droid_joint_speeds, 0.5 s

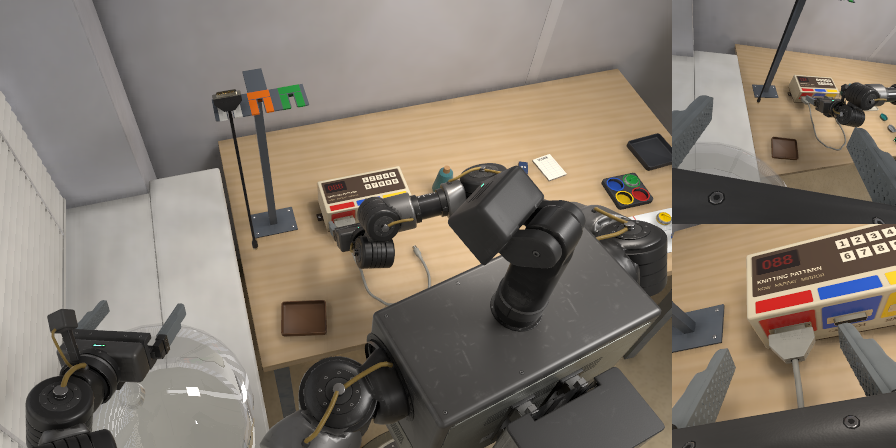R joints 60 4 -90 84 -72 -85 -12, 596 -41 885, 81 -15 -56, -19 -98 -1, 85. L joints 95 122 -54 131 -49 41 -72, 308 460 1323, 72 -55 -43, -55 -83 14, 110. Torso joints 809. Base. Camera -200 396 2120, 53 -26 -81, -45 -89 0

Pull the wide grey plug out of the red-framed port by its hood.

[-0.05, 0.00, 0.06, -0.01, 0.01, -0.05, -0.05, 0.23, 0.00, 0.00, 0.00, 0.00, 0.00, 0.00, 0.00, 0.00, 0.000, 0.000, 0.000, 0.000]
